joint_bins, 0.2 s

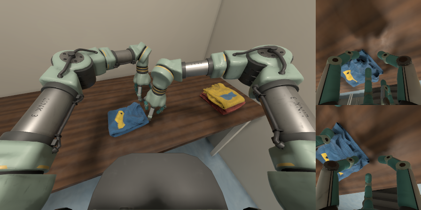R joints 104 17 -103 104 -103 77 17, 465 31 872, 6 23 -97, -68 -71 -21, 54, tips 0 -35 146, 30 17 147, -30 18 147. L joints 101 9 -109 56 -105 112 -62, 591 92 873, -14 8 -99, 34 -93 -13, 50, tips 0 34 147, 28 -17 147, -28 -16 146. Torso joints 248. Base. Head 0 45. Camera 108 0 1286, 70 0 -71, 0 -100 0

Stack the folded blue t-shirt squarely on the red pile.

129 124 129 130 124 131 152 100 128 128 128 128 128 128 128 128 128 129 133 129 134 131 125 106 92 128 128 128 128 128 128 128 128 128 128 128 128 128 128 128
